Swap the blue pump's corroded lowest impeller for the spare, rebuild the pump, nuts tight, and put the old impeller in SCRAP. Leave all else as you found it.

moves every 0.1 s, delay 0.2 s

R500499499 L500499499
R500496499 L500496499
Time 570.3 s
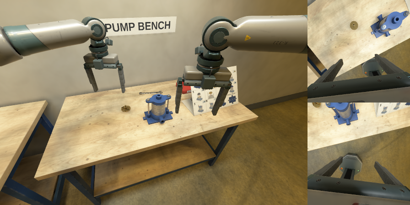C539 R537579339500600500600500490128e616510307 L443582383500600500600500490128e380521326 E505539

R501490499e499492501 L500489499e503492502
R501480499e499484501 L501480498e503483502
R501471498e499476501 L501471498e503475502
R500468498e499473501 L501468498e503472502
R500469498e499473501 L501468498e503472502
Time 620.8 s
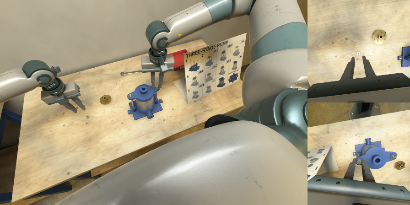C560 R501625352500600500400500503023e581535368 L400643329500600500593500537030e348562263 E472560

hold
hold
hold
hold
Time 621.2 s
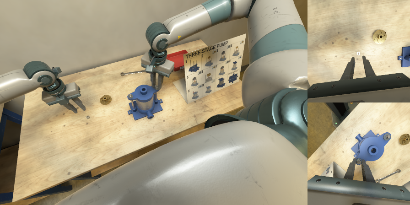C560 R501626352500600501413500550023e581537368 L400644329500600500593500537030e348563263 E472560

R500499498500477500477e500497501
R500499498500454500500
R500499498500435500500
R500499498500428500500e498495500
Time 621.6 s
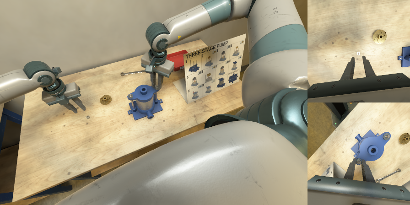C560 R501626352500600501412500547017e581537368 L401644329500600500593500537030e348563263 E472560

R500499498500426500500
R500499498500425500500
R500499498500425500500e497495500
R501499498500425499500
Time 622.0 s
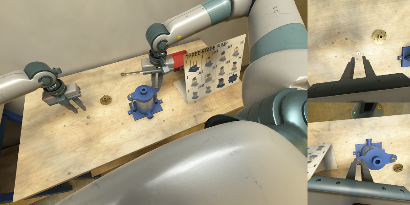C560 R501626352500600501403500475016e581536368 L401645329500600500593500537030e348563263 E472560

R501499498500425499500
R501499498500425499500e498495501
R500499498500425500500
R500499498500425500500
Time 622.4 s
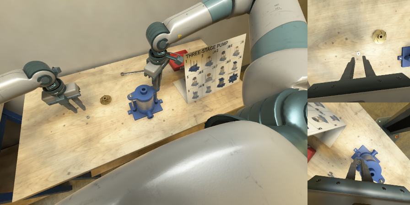C560 R501626352500600500453500412016e580534368 L401644329500600500593500537030e348563263 E472560

R500499499500425500500e496495500
R500499499500425500500
R500499499500425500500
R500499499500425500500e495495500
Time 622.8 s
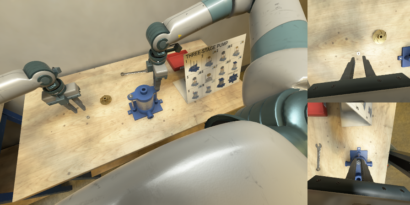C560 R501626352500600500534500406016e580533368 L400644329500600500593500537030e348563263 E472560

R501499499500425500500
R500499499500425500500
R500499499501425500500e497496501
R500499499501425500500
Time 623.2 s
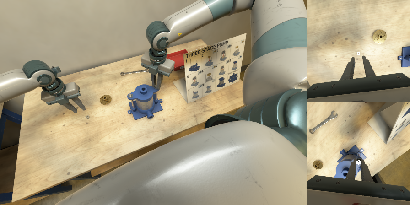C560 R501625352500600500592500461016e580530368 L400643329500600500593500537030e348562263 E472560

R500499499501424500500
R500499499500425500500e496494500
R500499499500425500500
R500499499501425500500
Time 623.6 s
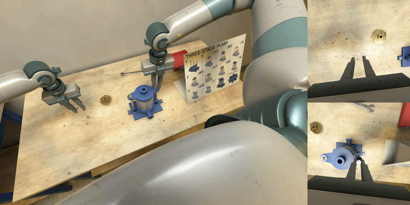C560 R501626352500600500591500542016e579530368 L400644329500600500593500537030e348563263 E472560

R500499499501426500500e497496501
R500499499501443500500
R500499499500466500500
hold
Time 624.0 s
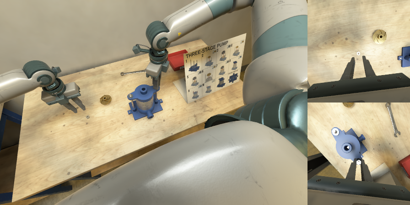C560 R501625352500600500530500595016e579528368 L400644329500600500593500537030e348562263 E472560

hold
hold
hold
hold
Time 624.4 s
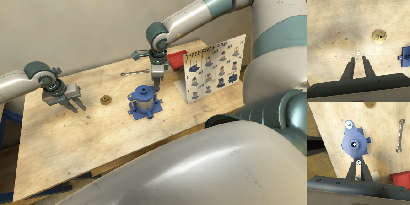C560 R501626352500600500501500600016e578528368 L400645329500600500593500537030e348563263 E472560

R500499498501523500510
R500499498501546500507
R501499498500565500500e500504500
R501499499500572500500
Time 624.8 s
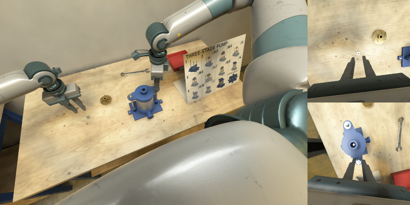C560 R501626352500600500512500599026e578528368 L400645329500600500593500537030e348563263 E472560

R500499499500574500500
R500499499500575500500e501503501
R500499499500575500500
R501499499500575500500
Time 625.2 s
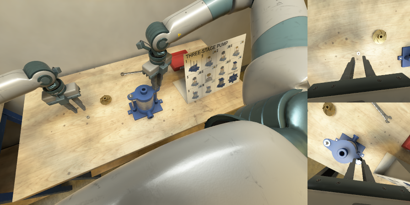C560 R501626352500600500578500562023e579529368 L401644329500600500593500537030e348563263 E472560

R500499499500575500500e502504501
R500499499500575501500
R500499499500575501500e501502500
R500500498500575500500
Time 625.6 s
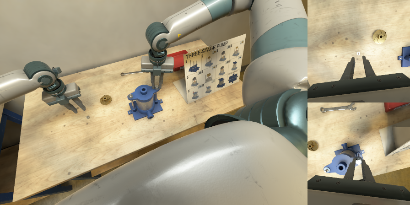C560 R501626352500600500599500484023e579531368 L400644329500600500593500537030e348563263 E472560

R500499498500575500500
R500499499500575500500e499504500
R500499499500575500500
R501499499500575500500
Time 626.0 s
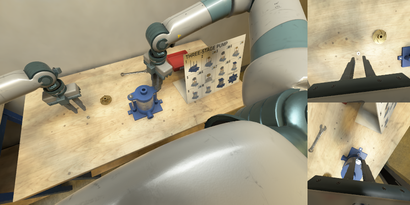C560 R501626352500600500555500416023e580532368 L400645329500600500593500537030e348563263 E472560

R500499499500575500500e499504500
R501499499501575500500
R500500499501575500500
R500499499500575500500e501503501
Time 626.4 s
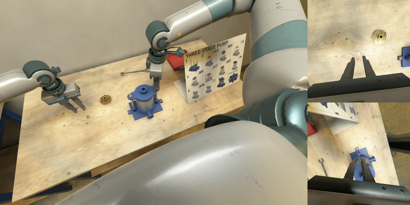C560 R501625352500600500475500403023e580532368 L400643329500600500593500537030e348562263 E472560

R500500498500575500500
R500499499500575500500
R501500498500575500500e499506500
R501499499500575500500
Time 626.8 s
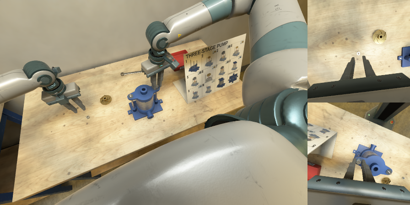C560 R501626352500600500412500453023e581534368 L400644329500600500593500537030e348563263 E472560

R500499499501574500500e501503501
R500498499501557500500
R500499499500534500500
hold
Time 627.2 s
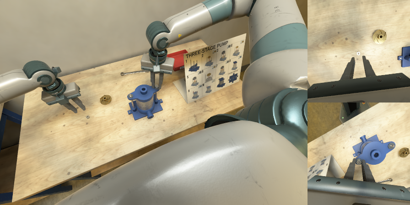C560 R501626352500600500405500532023e581536368 L400644329500600500593500537030e348563263 E472560

hold
hold
hold
R500499498501477500477
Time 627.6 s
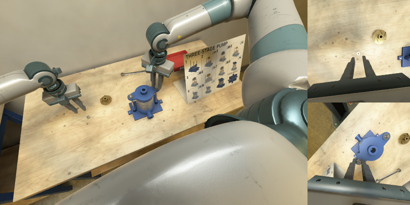C560 R501626352500600500414500551023e581537368 L400645329500600500593500537030e348563263 E472560

R500499498501454500500e497497500
R500499498500435500500
R500499499500428500500e496494500
R500499499500426500500
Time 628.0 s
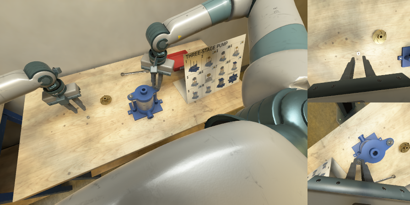C560 R501625352500600500403500525017e581536368 L400644329500600500593500537030e348562263 E472560

R500499499500425500500
R500499499500425500500e498496501
R500499499500425500500
R500499499500425500500e498494501
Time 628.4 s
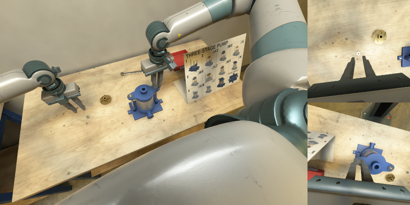C560 R501625352500600500416500446016e581534368 L400644329500600500593500537030e348562263 E472560

R500499499500425500500
R500499499500425500500
R500499499500425500500e497495500
R500499498500425500500
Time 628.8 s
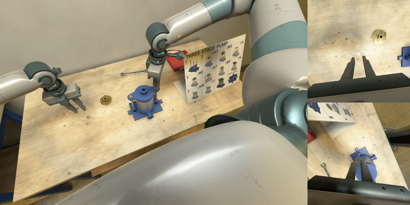C560 R501626352500600500482500402016e580534368 L400645329500600500593500537030e348563263 E472560

R500499498500425500500
R500499498500425500500e497495500
R500499498500425500500
R500499498500425500500
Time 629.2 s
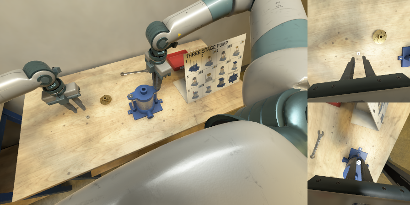C560 R501625352500600500561500421016e580532368 L400644329500600500593500537030e348563263 E472560

R500499498500425500500e498496501
R500499498500424500500
R500499498500424500500
R500499498500425500500e496496500
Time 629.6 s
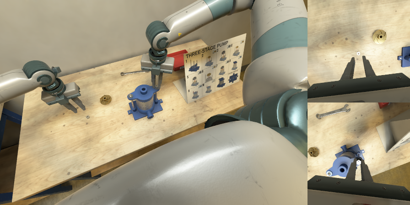C560 R501625352500600500600500491016e580531368 L400644329500600500593500537030e348563263 E472560

R500499498500425500500
R500499498500425500500
R500499498500425500500e495495500
R500499498500426500500
